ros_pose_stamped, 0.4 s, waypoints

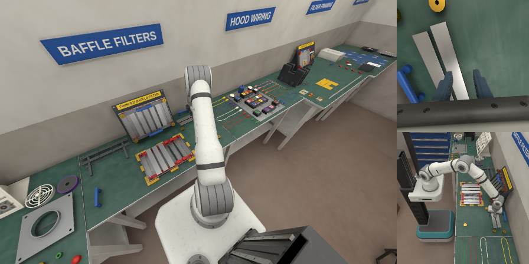R 633 -275 60, -1 1 -100, -98 18 1, 36. Base. Camera -13 107 769, 53 -36 -77, -56 -83 0
pose: {position: {x: 0.6329, y: -0.2752, z: 0.0598}, orientation: {x: 0.642, y: -0.767, z: -0.006, w: 0.000}}
gripper: {position: 0.0355}
base: {forward: 0.0000, left: 0.0000, turn_left: 0.000}

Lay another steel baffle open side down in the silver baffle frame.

pose: {position: {x: 0.6576, y: -0.3118, z: 0.0578}, orientation: {x: 0.703, y: -0.711, z: -0.004, w: 0.000}}
base: {forward: 0.0000, left: -0.0001, turn_left: -0.001}
